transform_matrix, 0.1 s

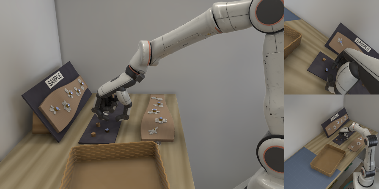R 289 -523 48, 0 0 -100, 74 -67 0, 9, tips 24 45 155, 25 89 157, 9 61 105, -14 57 94, -30 55 84. Base. Camera 699 259 482, -54 -77 -35, -82 58 -1
matrix: 0.670 0.742 0.002 0.289 0.742 -0.670 -0.005 -0.523 -0.002 0.004 -1.000 0.048; gripper: 0.009; thumb: 0.024 0.045 0.155; index: 0.025 0.089 0.157; middle: 0.009 0.061 0.105; ring: -0.014 0.057 0.094; little: -0.030 0.055 0.084
base: 0.000 0.000 0.000

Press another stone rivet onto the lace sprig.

matrix: 0.649 0.760 0.019 0.306 0.761 -0.649 -0.012 -0.527 0.003 0.022 -1.000 0.037; index: 0.025 0.088 0.157; middle: 0.009 0.062 0.105
